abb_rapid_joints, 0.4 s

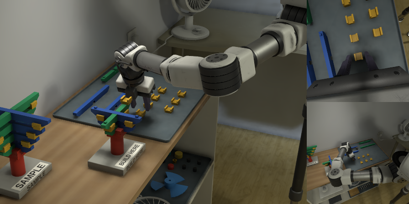R joints -51 83 101 104 79 70 63, 695 -93 43, -14 -35 -93, -92 39 0, 40. Torso joints 678. Base. Camera 647 1374 814, 0 -89 -46, -100 -1 1
MoveAbsJ [-50.6,83.4,100.7,104.0,79.3,70.3,63.3], vmax, fine, tool0;
g_MoveTo 40.2;
Set_torso [677.9];
Set_base [0.0,0.0,0.0];

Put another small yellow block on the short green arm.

MoveAbsJ [-50.6,83.0,101.2,103.7,79.9,69.9,63.5], vmax, fine, tool0;
